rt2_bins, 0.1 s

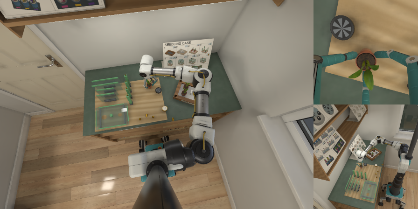R 617 -40 66, 0 0 -100, 20 98 0, 41, tips 0 -27 199, 24 14 199, -23 14 199. Base. Camera 57 -15 1031, 35 -6 -93, -17 -99 0

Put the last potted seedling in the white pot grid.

0 126 125 144 126 129 130 216 128 128 128 128 128 128 128 128 128 128 128 128
